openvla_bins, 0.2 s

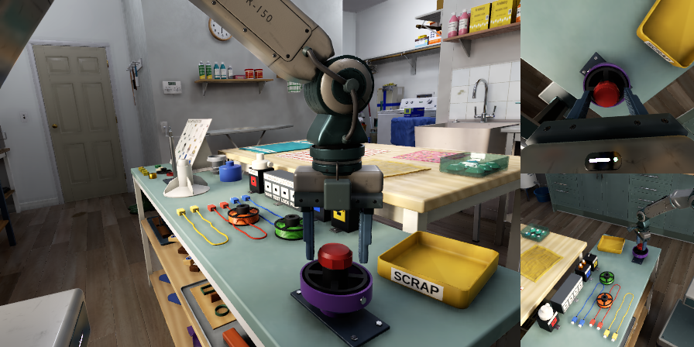R 108 110 423, 5 97 23, 98 0 -22, 62. Base. Camera 300, -6 -98 -21

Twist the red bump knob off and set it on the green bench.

128 128 128 131 211 147 143 128 128 128
